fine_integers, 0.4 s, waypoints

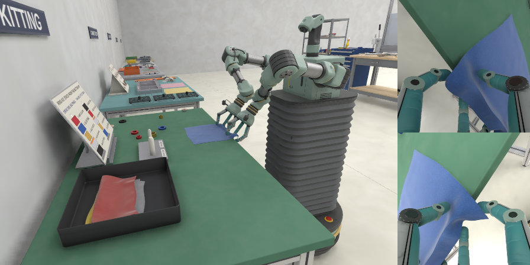R 521 -63 -1, 63 -1 -78, -78 0 -63, 50, tips 0 -34 147, 28 16 147, -28 16 147. L 517 102 -1, 63 0 -78, 78 -1 63, 49, tips 0 34 147, 28 -16 147, -28 -16 147. Base. Camera 928 1192 481, -19 -91 -37, -97 23 -5
52108,-6300,-123,-18264,18360,-6499,5002,0,-3360,14660,2847,1611,14653,-2829,1645,14659,51749,10206,-89,18383,18183,6500,4920,0,3389,14676,2770,-1591,14651,-2757,-1618,14695,0,0,0

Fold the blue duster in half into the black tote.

51637,-6271,456,-18269,18359,-6495,3590,0,-2538,14659,2219,1309,14652,-2194,1263,14660,51329,10237,507,18374,18192,6512,3388,0,2568,14675,2141,-1268,14652,-1961,-1147,14696,10,2,0
